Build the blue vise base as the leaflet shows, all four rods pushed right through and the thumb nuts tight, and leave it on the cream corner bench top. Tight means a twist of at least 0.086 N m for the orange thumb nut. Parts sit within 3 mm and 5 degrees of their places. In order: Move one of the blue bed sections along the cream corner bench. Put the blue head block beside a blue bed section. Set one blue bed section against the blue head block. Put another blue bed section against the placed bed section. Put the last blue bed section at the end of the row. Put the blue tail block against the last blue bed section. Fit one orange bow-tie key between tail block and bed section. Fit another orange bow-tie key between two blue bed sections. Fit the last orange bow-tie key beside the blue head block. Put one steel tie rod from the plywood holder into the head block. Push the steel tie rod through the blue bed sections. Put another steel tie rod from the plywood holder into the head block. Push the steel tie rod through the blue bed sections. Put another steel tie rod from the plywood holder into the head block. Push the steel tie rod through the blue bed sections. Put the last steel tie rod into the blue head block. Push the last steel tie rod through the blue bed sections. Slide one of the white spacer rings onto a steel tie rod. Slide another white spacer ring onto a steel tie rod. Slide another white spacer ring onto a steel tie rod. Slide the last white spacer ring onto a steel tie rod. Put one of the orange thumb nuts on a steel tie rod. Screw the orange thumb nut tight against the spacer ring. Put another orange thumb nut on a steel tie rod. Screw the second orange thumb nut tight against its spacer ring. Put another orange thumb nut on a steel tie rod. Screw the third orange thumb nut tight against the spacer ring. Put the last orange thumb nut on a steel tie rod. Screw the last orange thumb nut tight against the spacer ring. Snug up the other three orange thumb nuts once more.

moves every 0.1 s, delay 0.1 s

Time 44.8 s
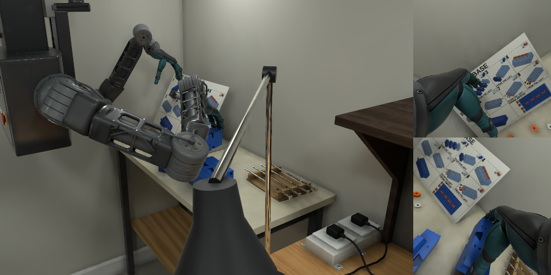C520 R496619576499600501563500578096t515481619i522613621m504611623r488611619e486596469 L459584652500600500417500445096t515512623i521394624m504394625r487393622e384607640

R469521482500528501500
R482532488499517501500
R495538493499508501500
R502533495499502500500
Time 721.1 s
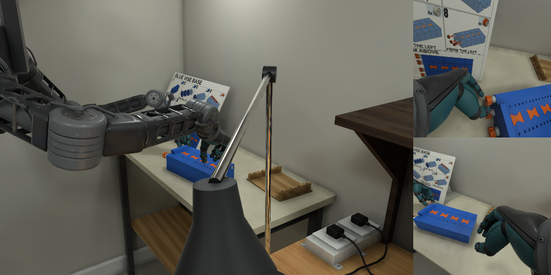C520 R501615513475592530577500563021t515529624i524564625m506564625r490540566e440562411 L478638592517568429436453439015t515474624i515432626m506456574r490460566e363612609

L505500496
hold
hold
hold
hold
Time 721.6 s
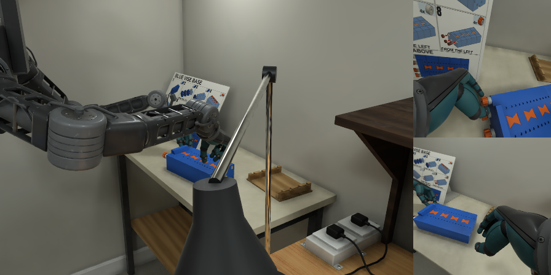C520 R501615513475592530577500563021t515529624i524564625m506564625r490540566e440562411 L479638591517568429436453439015t515474624i515432626m506456574r490460566e365611608

hold
L500501499t500496500i500506500
L499501499500500499500
Lt500496500i500506499
Lt500496500i500502499
hold
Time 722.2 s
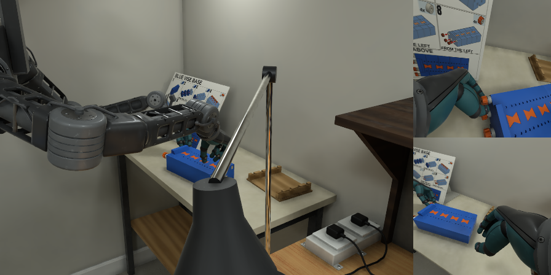C520 R501615513475592530577500563021t515529624i524564625m506564625r490540566e440562411 L479638590518568429435454439009t515471624i515436626m506456574r490460566e364612608

Li501505499
Lt501491497i502513497m500500497r500500498
Lt502484494i503519493r500500497
Lt502482494i503520493m500500497r500500497
Lt502481494i503520493m500500497r500500497
Lm500500497r500500497
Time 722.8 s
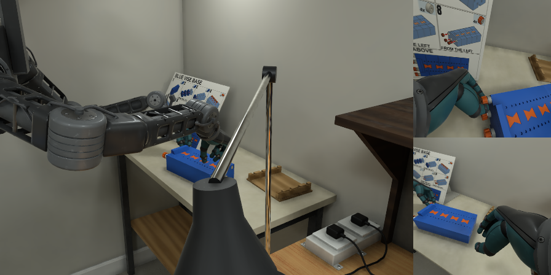C520 R501615513475592530577500563021t515529624i524564625m506564625r490540566e440562411 L479638590518568429435454439006t515469624i515438625m506456572r490460564e364612608

Lm500500497r500500497
L500499500501500499500m500500497r500500497
L500499499504500496500
L500498499506500493500m500500497r500499497
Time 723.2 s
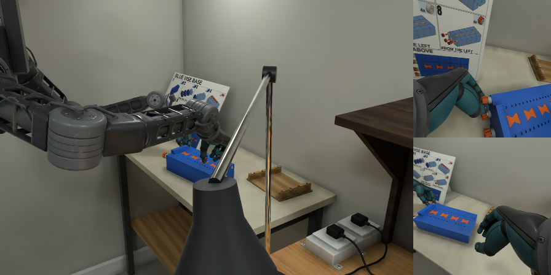C520 R501615513475592530577500563021t515529624i524564625m506564625r490540566e440562411 L479638590518568429435455439006t515468624i515438625m507456568r490459560e364612608

L500498499504500495500
L500499500502500498500t502482494m500500497
Lt502483494i504521492m500499498r500499499
hold
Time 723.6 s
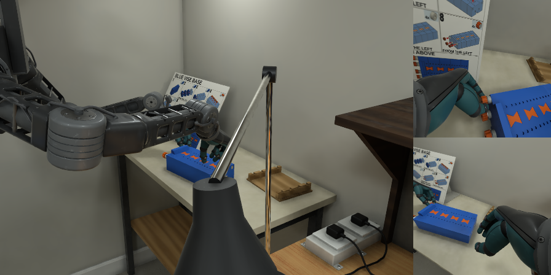C520 R501615513475592530577500563021t515529624i524564625m506564625r490540566e440562411 L479638590523571434432463437006t515468624i515438626m507456564r490458557e361613608

hold
L501499500503499496500
L501498500506499493500
L500498499505500495500
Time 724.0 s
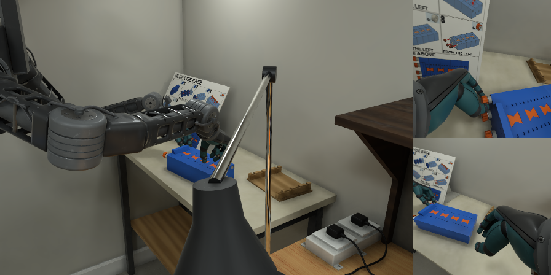C520 R501615513475592530577500563021t515529624i524564625m506564625r490540566e440562411 L479638590526572436432467435006t516467624i516438626m507455563r490458556e360614607

hold
L501499500500500499500
hold
L500499500
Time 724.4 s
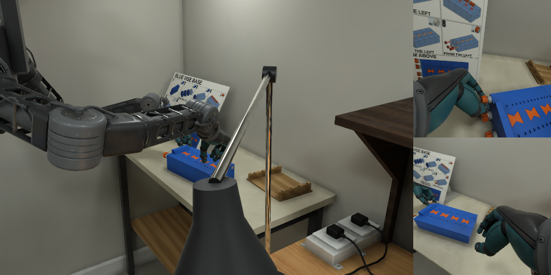C520 R501615513475592530577500563021t515529624i524564625m506564625r490540566e440562411 L479638590528573438431471434006t516467624i516437626m507455563r490458556e359614607

hold
hold
L500498500504501496500
L500498500507502494500
L500498500505501495500
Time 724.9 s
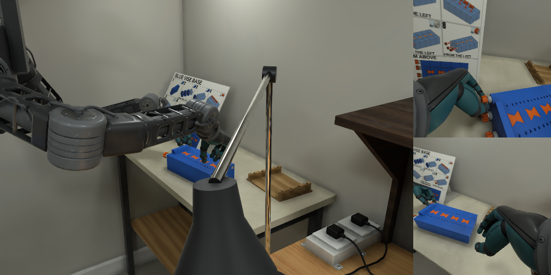C520 R501615513475592530577500563021t515529624i524564625m506564625r490540566e440562411 L479638590530574440429475434006t516467624i516437626m507455563r490458556e358615607

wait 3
Lt499485495m500500499r500499499
hold
hold
L501499500504501496500
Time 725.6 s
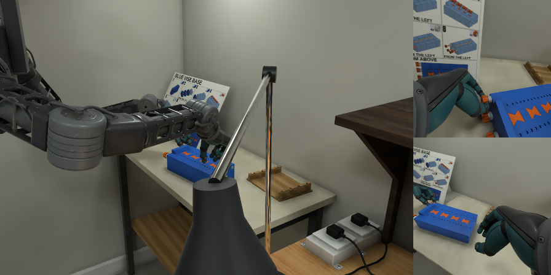C520 R501615513475592530577500563021t515529624i524564625m506564625r490540566e440562411 L479638590532575442428479434006t517467624i516437626m507455563r490457555e357615607

L501499500507501493500
L500500500505501494500
L500499500
hold
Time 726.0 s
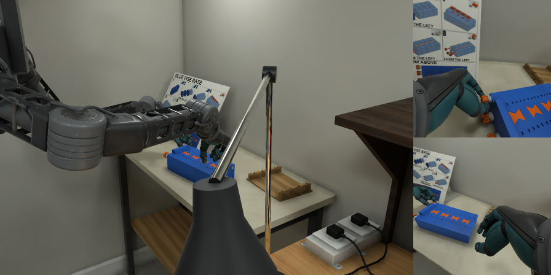C520 R501615513475592530577500563021t515529624i524564625m506564625r490540566e440562411 L480638590536576446426488434006t517467624i516437626m507455562r490457555e354616607

hold
hold
L501499500503499496500
L501499500506499493500
L500499500505500495500
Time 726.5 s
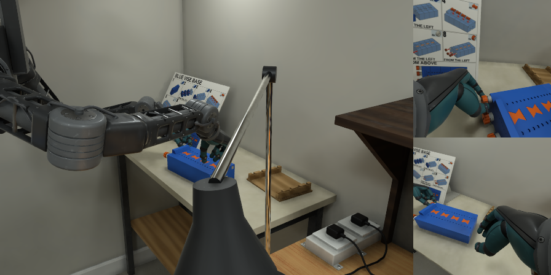C520 R501615513475592530577500563021t515529624i524564625m506564625r490540566e440562411 L480638590538576448426491433006t517467624i516437626m507455562r490457555e354616607

hold
hold
hold
hold
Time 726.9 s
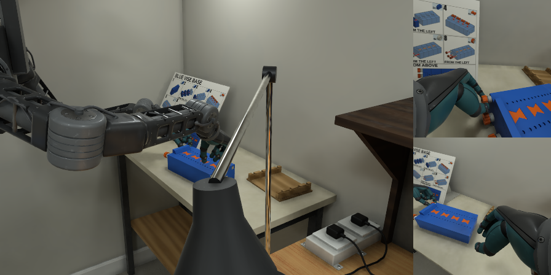C520 R501615513475592530577500563021t515529624i524564625m506564625r490540566e440562411 L480638590541577451426496433006t517467623i516437626m507455562r490457555e352617606

L501499500504500495500
L501499500507501492500t497485495i503522491
L500499499505501494500
hold
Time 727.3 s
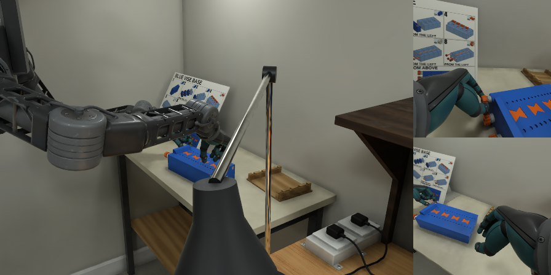C520 R501615513475592530577500563021t515529624i524564625m506564625r490540566e440562411 L480638590545577455425505434006t517467623i515437626m507455562r490457555e351618606

hold
hold
hold
L500500501502500498500
L501501501504500496500
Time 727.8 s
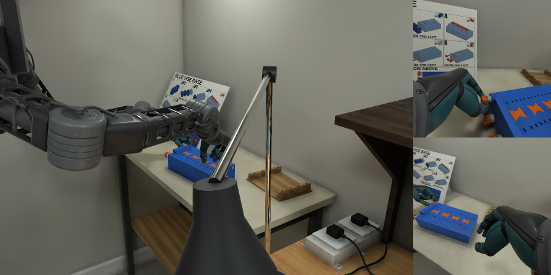C520 R501615513475592530577500563021t515529624i524564625m506564625r490540566e440562411 L481638590547576455425507434006t516467623i515437626m507455562r490457555e350618605

L500501500505500495500e495501500
L499502500504500496500
L499501500503500497500
hold
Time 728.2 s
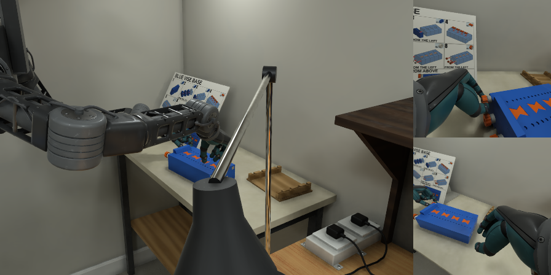C520 R501615513475592530577500563021t515529624i524564625m506564625r490540566e440562411 L481638591551576459426514434006t517467623i515437626m507455562r490457555e348618605

L500501500
Lt496486496i504523491
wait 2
Lt498493498i502512496
Lt500500499i500499500
Lt500502500i500498500
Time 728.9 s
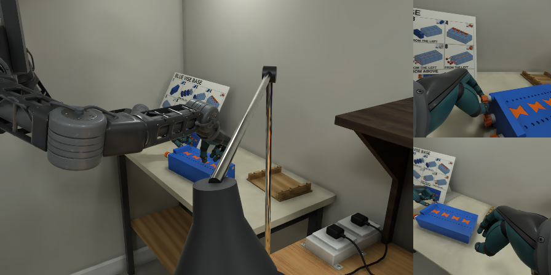C520 R501615513475592530577500563021t515529624i524564625m506564625r490540566e440562411 L481638590551576459426514434006t517467624i515437626m507455562r490457555e348618605

Lt500504500i500496500
Lt500504500
Lt500503500
Lt499501501i500498500m500501504r500502504
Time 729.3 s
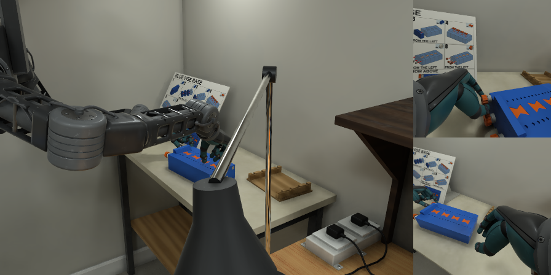C520 R501615513475592530577500563021t515529624i524564625m506564625r490540566e440562411 L481638591551576460426515434013t517472623i515432626m507455562r490457555e348619605

Lt499502501i500499500m500502507r500503506
Li500500499m500501508r500503507
Lt499501500r500501506
Lt499501500m499500505r500500504
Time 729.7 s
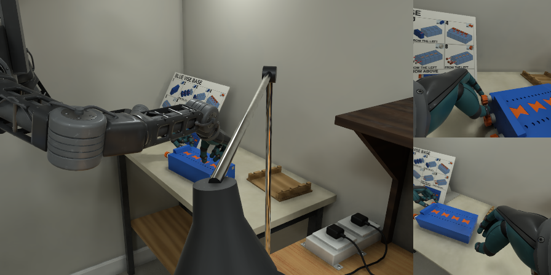C520 R501615513475592530577500563021t515529624i524564625m506564625r490540566e440562411 L481638591551576460426515434014t516473624i515432625m507457570r490460562e348619605

Lm499500502
Lm500500502r500500501
Lr500500501
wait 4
Le500502496
Le500506488
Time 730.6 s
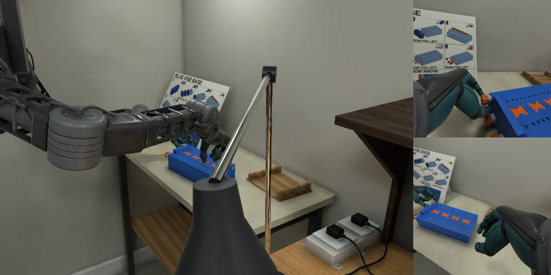C520 R501615513475592530577500563021t515529624i524564625m506564625r490540566e440562411 L481638591551576460426515434015t515474624i515431625m507457573r490460566e348619605

Le500508481
Le500506483
hold
hold
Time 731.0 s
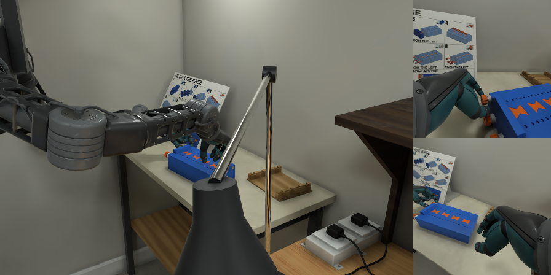C520 R501615513475592530577500563021t515529624i524564625m506564625r490540566e440562411 L481638590551576460426515434015t515474624i515431625m507457573r490460566e348621598

hold
hold
hold
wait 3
L497498504
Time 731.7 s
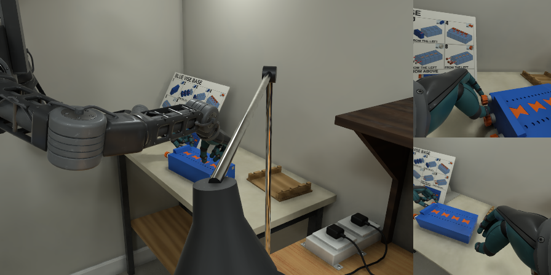C520 R501615513475592530577500563021t515529624i524564625m506564625r490540566e440562411 L481638591551576460426515434015t515474624i515431625m507457573r490460566e348621598

L495496508499501500500
L493495510
L493496507
L490502499499502499500t500495499i501504499
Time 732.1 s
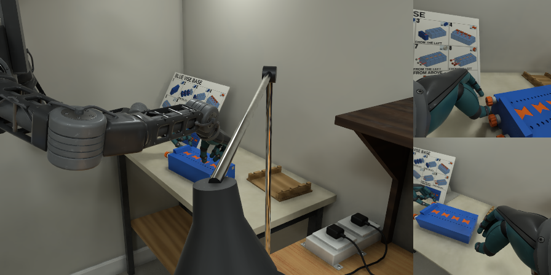C520 R501615514475592530577500563021t515529624i524564625m506564625r490540566e440562411 L478637594551576459426514435015t515474624i515431625m507457573r490460566e345620602

L486507491498503497500t500499500i500502500
L484509487498503496500t500494499i500505499r500500499
L484509487498503496500t501488497i501511497m500500497r500500497
L485509487498503495500t500499500i500501500m500500501r500500501
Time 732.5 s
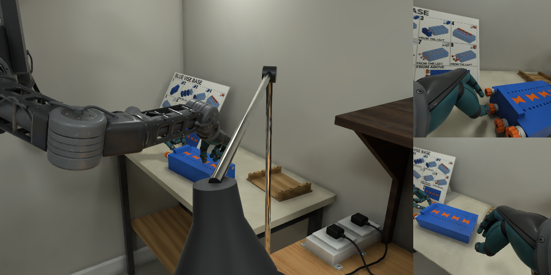C520 R501615513475592530577500563021t515529624i524564625m506564625r490540566e440562411 L473639590552573455424516437008t515469624i515436624m507457573r490460565e340621601

L485510487498503495500t499506502i499495502
L484510487498503496500t499509502r500500502
L485508488499503496500
L491505492499502497500
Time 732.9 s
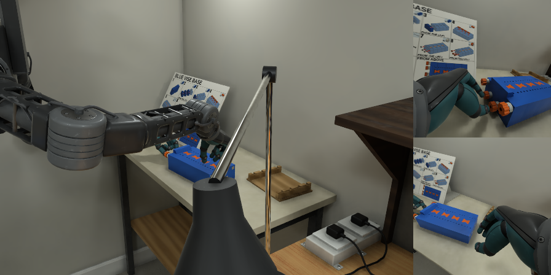C520 R501615513475592530577500563021t515529624i524564625m506564625r490540566e440562411 L466643584555568451422519440012t515472625i515434626m507457574r490460566e331622600

L497502497
hold
hold
L500500500
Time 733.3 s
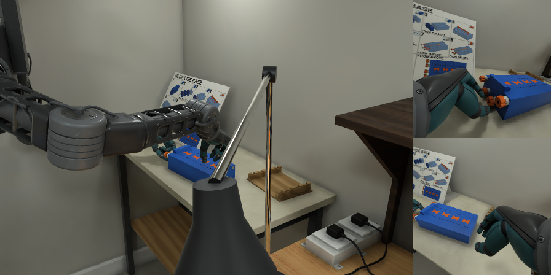C520 R501615513475592530577500563021t515529624i524564625m506564625r490540566e440562411 L465644583556566450422521441013t515473624i515433626m507457574r490460566e328622600

hold
hold
L502501497
L504502495501501500500
L506502494500501501500
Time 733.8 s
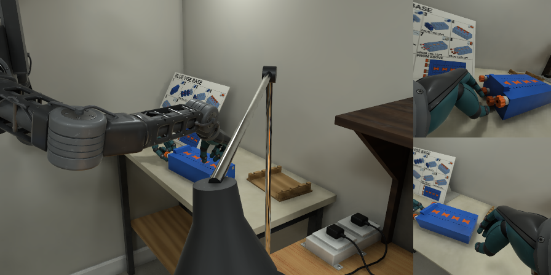C520 R501615513475592530577500563021t515529624i524564625m506564625r490540566e440562411 L465644582556566450422521441013t515473624i515433626m507457574r490460566e329622599

L506501495499500502500
L505500495
L504500495499500501500
L502500497499500501500
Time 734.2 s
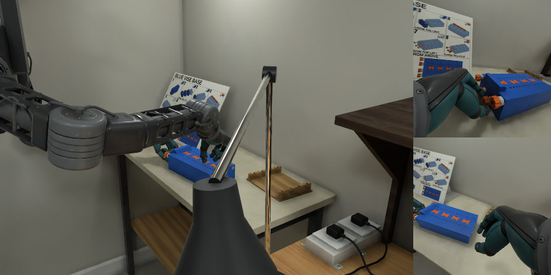C520 R501615513475592530577500563021t515529624i524564625m506564625r490540566e440562411 L467644580554567449421519441013t515473624i515433626m507457574r490460566e331623598

L501500499
hold
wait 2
Lt500494500i500506500
L500500500500499500500
